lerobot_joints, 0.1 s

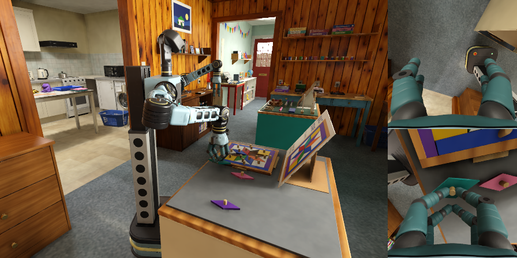R joints 34 87 -46 134 80 -83 81, 334 -310 69, 0 0 -100, 82 -57 0, 7, tips 19 -11 130, 19 12 130, -19 6 129, -19 -7 128. L joints -37 87 63 110 97 -115 109, 354 450 261, 0 0 -100, 0 -100 0, 112, tips 19 66 131, 19 -66 131, -19 -66 131, -19 66 131. Torso joints 642. Base. Camera 274 -1193 504, -6 95 -31, 100 6 0
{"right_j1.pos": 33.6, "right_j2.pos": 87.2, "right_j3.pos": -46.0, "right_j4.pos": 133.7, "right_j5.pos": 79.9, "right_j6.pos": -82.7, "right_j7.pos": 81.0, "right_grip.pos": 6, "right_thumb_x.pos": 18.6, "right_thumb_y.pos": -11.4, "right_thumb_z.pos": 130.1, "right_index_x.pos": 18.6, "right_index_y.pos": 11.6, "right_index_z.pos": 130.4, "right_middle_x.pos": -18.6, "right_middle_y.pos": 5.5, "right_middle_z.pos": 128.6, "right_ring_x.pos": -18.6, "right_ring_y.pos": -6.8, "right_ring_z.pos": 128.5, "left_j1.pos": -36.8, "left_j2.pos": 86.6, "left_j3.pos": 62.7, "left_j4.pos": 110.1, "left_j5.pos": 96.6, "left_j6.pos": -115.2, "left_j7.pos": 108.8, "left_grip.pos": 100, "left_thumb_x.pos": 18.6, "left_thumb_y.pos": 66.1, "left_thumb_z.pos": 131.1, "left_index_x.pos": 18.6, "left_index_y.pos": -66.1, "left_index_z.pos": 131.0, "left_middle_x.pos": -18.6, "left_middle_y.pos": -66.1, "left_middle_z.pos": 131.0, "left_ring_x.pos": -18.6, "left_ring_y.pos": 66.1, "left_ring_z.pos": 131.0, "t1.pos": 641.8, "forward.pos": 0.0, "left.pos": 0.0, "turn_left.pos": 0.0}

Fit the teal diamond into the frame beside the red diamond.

{"right_j1.pos": 40.7, "right_j2.pos": 73.0, "right_j3.pos": -47.3, "right_j4.pos": 127.4, "right_j5.pos": 76.8, "right_j6.pos": -93.6, "right_j7.pos": 73.2, "right_grip.pos": 0, "right_thumb_x.pos": 18.6, "right_thumb_y.pos": -4.4, "right_thumb_z.pos": 127.0, "right_index_x.pos": 18.6, "right_index_y.pos": 0.2, "right_index_z.pos": 125.1, "right_middle_x.pos": -18.6, "right_middle_y.pos": -0.1, "right_middle_z.pos": 125.1, "right_ring_x.pos": -18.6, "right_ring_y.pos": -0.6, "right_ring_z.pos": 125.7, "left_j1.pos": -36.9, "left_j2.pos": 86.4, "left_j3.pos": 62.6, "left_j4.pos": 110.2, "left_j5.pos": 96.4, "left_j6.pos": -115.0, "left_j7.pos": 108.8, "left_grip.pos": 100, "left_thumb_x.pos": 18.6, "left_thumb_y.pos": 66.1, "left_thumb_z.pos": 131.1, "left_index_x.pos": 18.6, "left_index_y.pos": -66.1, "left_index_z.pos": 131.0, "left_middle_x.pos": -18.6, "left_middle_y.pos": -66.1, "left_middle_z.pos": 131.0, "left_ring_x.pos": -18.6, "left_ring_y.pos": 66.1, "left_ring_z.pos": 131.0, "t1.pos": 643.3, "forward.pos": 0.1, "left.pos": 0.0, "turn_left.pos": 0.0}
